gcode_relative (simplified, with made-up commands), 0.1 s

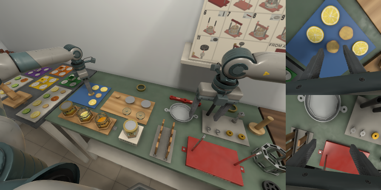R 502 -121 158, 0 0 -100, 15 -99 0, 93. L 557 570 55, 0 0 -100, -59 -81 0, 53. Base. Head 20 45. Camera 132 30 588, 66 24 -71, 34 -94 0

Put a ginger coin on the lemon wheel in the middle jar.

T2 G91 G1 X0.3 Y0.5 Z-6.3
